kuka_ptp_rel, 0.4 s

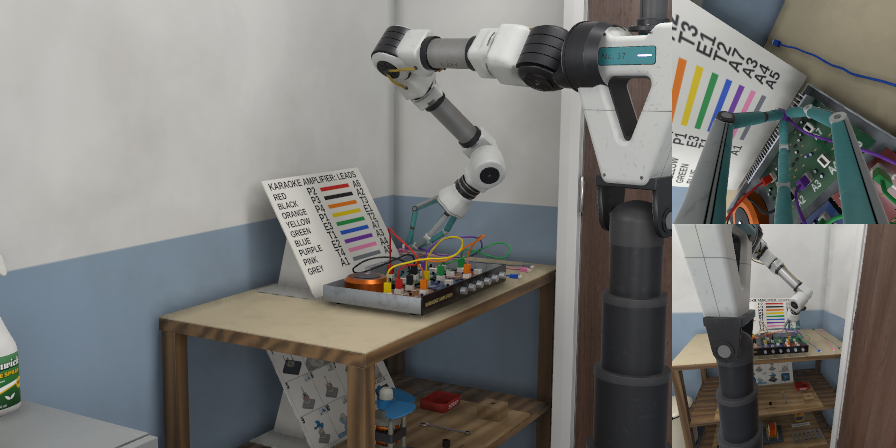R joints 123 79 99 111 -40 -78 43, -114 -720 926, 19 -68 -71, -19 68 -71, 6, tips 0 -7 197, 9 5 199, -9 5 198. Torso joints 492. Base. Camera 1645 1029 1345, -65 -75 -15, -76 65 0

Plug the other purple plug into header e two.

PTP_REL {A1 0.16, A2 0.33, A3 0.34, A4 -0.27, A5 0.18, A6 0.28, A7 -0.44}
GRIP(0.0)
SET_thumb({thumb_x 0.0, thumb_y -1.2, thumb_z 0.4})
